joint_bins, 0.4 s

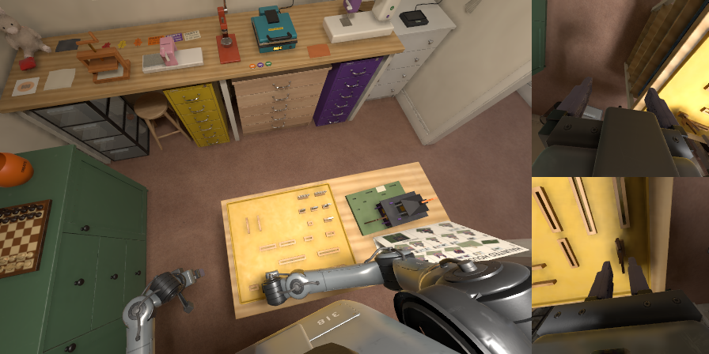R joints -3 21 -77 95 -7 -75 6, 96 -7 123, 0 0 -100, -98 19 0, 28. L joints -25 19 3 103 -57 -67 65, 241 301 158, 0 0 -100, 7 -100 0, 93. Torso joints 724. Base. Head -23 69. Camera 212 -22 1051, 33 -14 -93, -39 -92 0

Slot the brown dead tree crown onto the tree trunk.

129 126 127 124 129 130 128 77 128 128 128 128 128 128 128 254 128 128 128 128 128 128
